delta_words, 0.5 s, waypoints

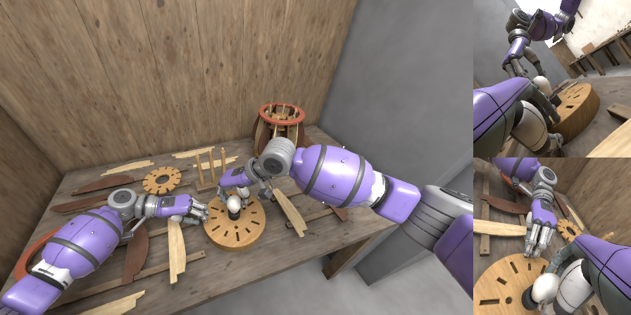R -10 447 328, 1 100 0, -93 1 38, 38, tips 14 18 124, 24 70 125, 6 70 125, -10 42 58. L -116 518 309, 57 82 9, -81 57 -12, 18, tips 15 -30 124, 24 -63 126, 6 -64 125, -10 -40 66. Base. Camera 558, 0 64 77, 100 0 0

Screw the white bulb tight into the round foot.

R down 1 away 2 cw 56 close 15t503519496i499492498m500490497r500500499 L down 1 tipaway 0 close 1t500500500i500500500m501503499r500499500 B500500500
